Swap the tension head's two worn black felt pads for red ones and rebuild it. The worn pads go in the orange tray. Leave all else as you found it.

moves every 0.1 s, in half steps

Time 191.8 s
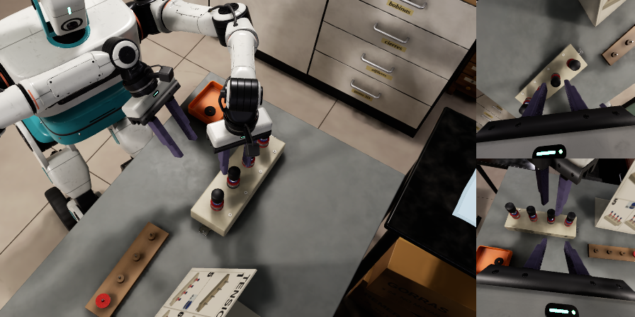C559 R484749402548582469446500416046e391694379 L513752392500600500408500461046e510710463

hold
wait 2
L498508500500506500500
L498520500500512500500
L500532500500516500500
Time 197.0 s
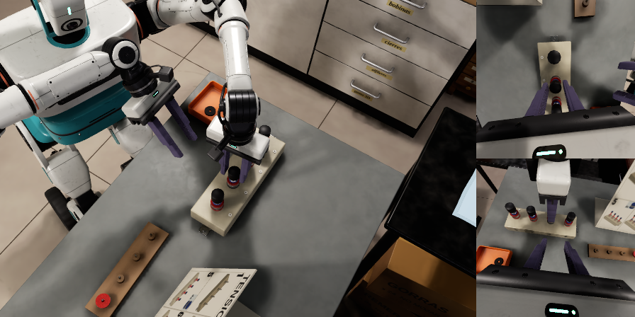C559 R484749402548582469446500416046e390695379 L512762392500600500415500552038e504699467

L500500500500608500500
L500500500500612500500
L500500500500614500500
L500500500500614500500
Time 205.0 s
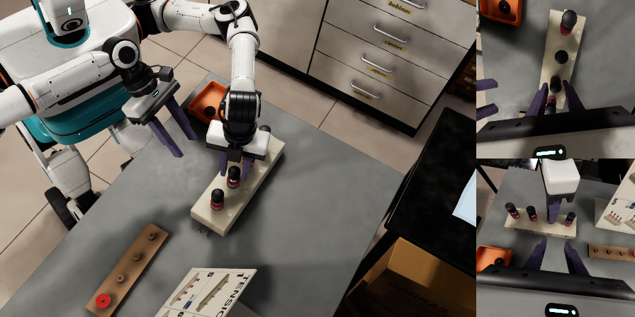C559 R484749402548582469446500416046e390695379 L513761392500600500594500466039e511710465

L500500500500612500500e504506503
L500500500500612500500
L500500500500614500500
L500502500500614500500
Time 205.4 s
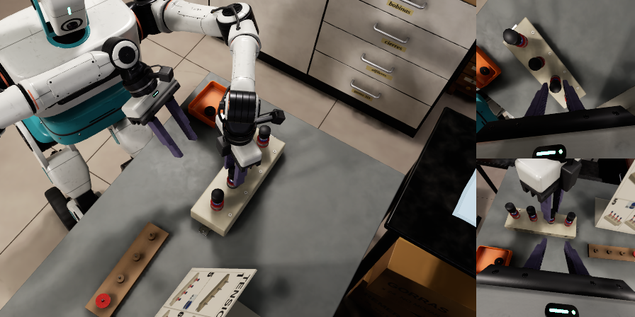C559 R484749402548582469446500416046e390694379 L513761392500600500534500406039e512712465

L500500500500612500500
L500500500500612500500
L500500500500612500500
L500500500500614500500e500502498
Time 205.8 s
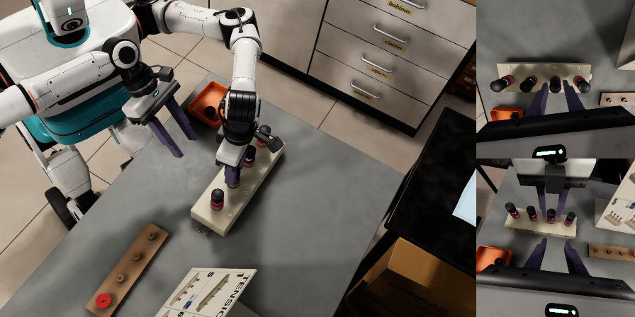C559 R484749402548582469446500416046e391695379 L512761392500600500450500413039e513715464

L500500500500614500500
L500500500500612500500
L500502500500604498484
L500500500500566498500
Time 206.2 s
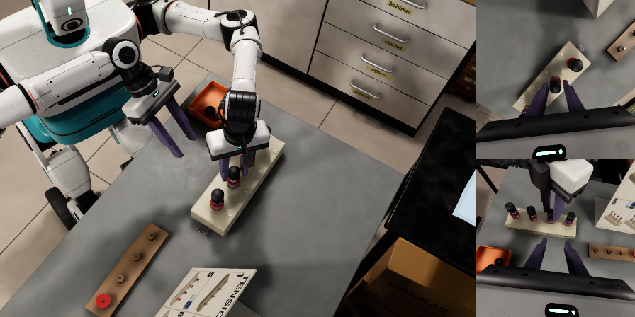C559 R484749402548582469446500416046e391694379 L512761392500600500403500475039e514716464

hold
L500500500500504500500
hold
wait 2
L500500500500498500490
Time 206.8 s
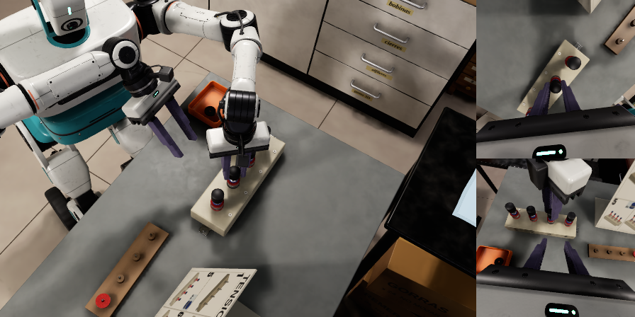C559 R484749402548582469446500416046e391694379 L513761392500600500402500480029e514716464

hold
hold
L500500500500452500500
L500500500500404502500
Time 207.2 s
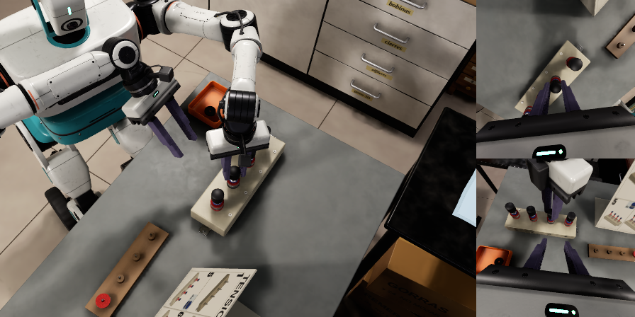C559 R484749402548582469446500416046e391694379 L513761392500600500407500464029e514716464

L498500500500388502500
L498500500500386500500e495488503
L498500500500386500500
L498500500500388502500
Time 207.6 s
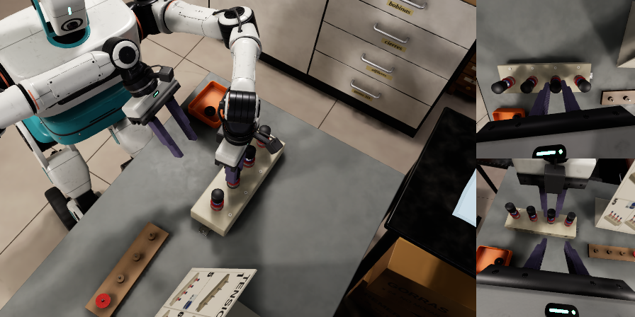C559 R484749402548582469446500416046e391694379 L513761392500600500467500405029e513714464

L498500500500388500500
L498500500500386500500
L498500498498386500500e495486505
L498500498498388500500
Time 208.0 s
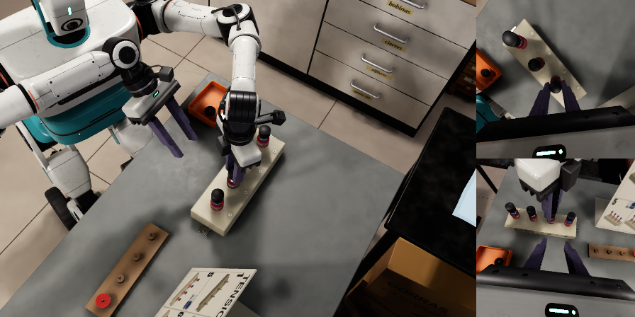C559 R484749402548582469446500416046e391695379 L513761392500600500552500414029e512712465

L498500498500388500500
L498500498500388500500
L498500498498388500500
L500500498500386500500
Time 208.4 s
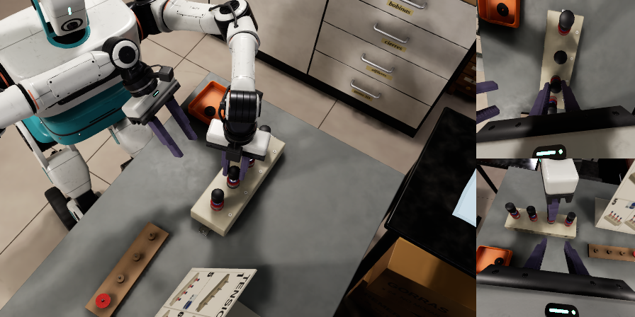C559 R484749402548582469446500416046e391695379 L513761392500600500599500484029e511710465

L500500498500386500500e491482504
L500500498500388500500
L500500498500388500500
L500500498500386500500
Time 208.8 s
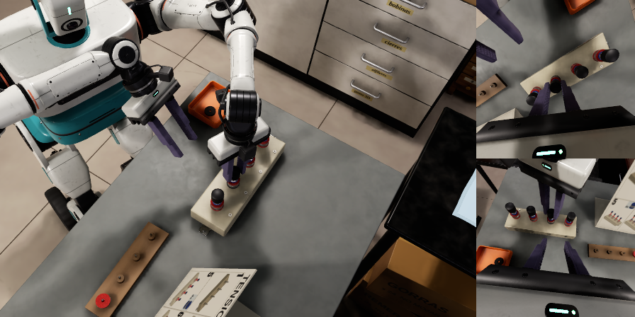C559 R484749402548582469446500416046e390695379 L513761392500600500576500565029e510706466

L500500498500386500500
L500500498500386500500
L500500498500386500500
L500500498500388500500e485482501
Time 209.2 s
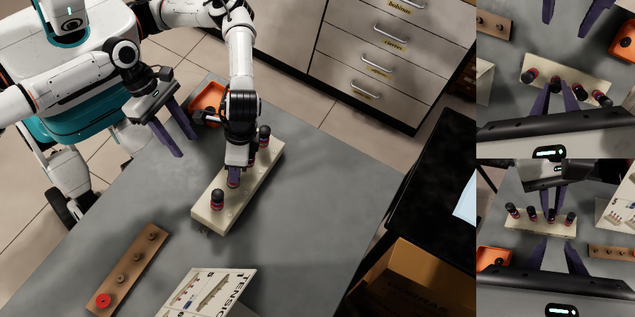C559 R484749402548582469446500416046e391695379 L513761392500600500497500600029e508704466

L500500498500388500500
L500500498500386500500
L500500500500386500500
L500500500500396500512
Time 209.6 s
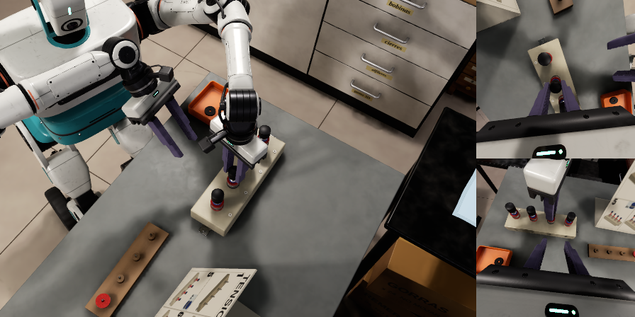C559 R484749402548582469446500416046e390695379 L513761392500600500429500570029e505700467

L500500500500436500500
L500500500500478500500
hold
L500500500500508500500
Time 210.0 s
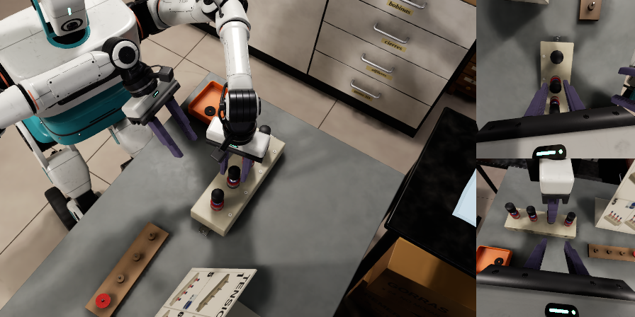C559 R484749402548582469446500416046e390695379 L512761392500600500407500537041e504699466

L500502500500550500500
L500506500500594500500
L500508500500610500500
L500508500500612500500e511512498
